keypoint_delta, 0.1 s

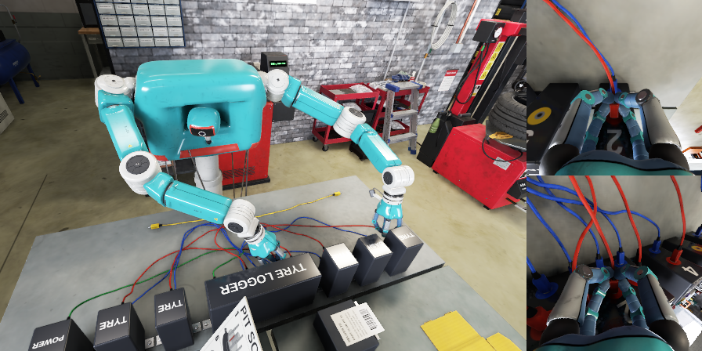R 78 676 480, 52 85 1, 76 -46 -47, 11, tips 0 -9 120, 8 0 119, 0 15 123, -15 0 123. L 461 679 614, 7 98 -17, 43 13 89, 10, tips 0 9 120, 8 0 119, 0 -15 123, -15 0 123. Base. Camera 1591, 3 60 80, 100 -6 0

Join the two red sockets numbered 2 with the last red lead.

R499501501509494494493504504t500517488i477500482m500468476r533500476 L499501502497498488506500506t500479485i472500476m500536471r537500470 B500500500
